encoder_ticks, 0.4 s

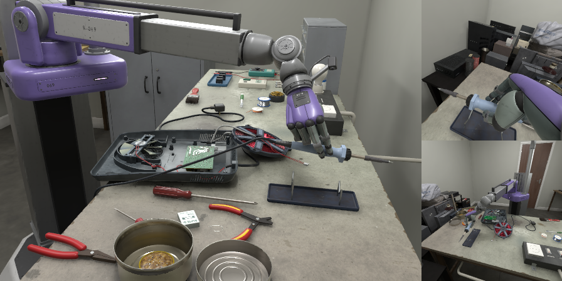R joints -31 86 253 -36 -60 97, 820 368 134, 29 28 -92, 69 -72 0, 16, tips 14 31 122, 23 61 123, 5 62 123, -8 29 64, -17 31 56. Torso joints 623. Camera 1274 -240 455, -76 52 -39, 56 83 0
1691,3027,253,1633,1362,3148,16,14,31,122,23,61,123,5,62,123,-8,29,64,-17,31,56,623

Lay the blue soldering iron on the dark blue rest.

1688,2987,243,1617,1385,3176,1,18,55,112,22,50,120,5,49,117,-8,28,64,-17,31,57,623
